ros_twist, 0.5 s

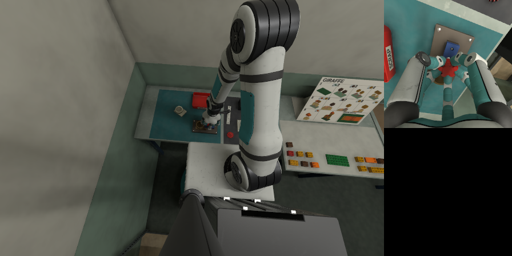R 374 103 854, 0 0 -100, -80 61 0, 22, tips 0 -19 146, 18 -6 145, 11 16 146, -12 15 146, -18 -6 146. Base. Camera -1 192 1689, 37 2 -93, 7 -100 0

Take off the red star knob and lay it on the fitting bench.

twist: {linear: {x: -0.021, y: 0.142, z: 0.024}, angular: {x: 0.01, y: 0.00, z: -1.27}}
gripper: {position: 0.007}
thumb: {thumb_x: 0.000, thumb_y: 0.000, thumb_z: 0.000}
index: {index_x: 0.000, index_y: 0.000, index_z: 0.000}
middle: {middle_x: 0.000, middle_y: 0.000, middle_z: 0.000}
ring: {ring_x: 0.000, ring_y: 0.000, ring_z: 0.000}
little: {little_x: 0.000, little_y: 0.000, little_z: 0.000}
cmd_vel: {linear: {x: 0.000, y: 0.000}, angular: {z: 0.000}}
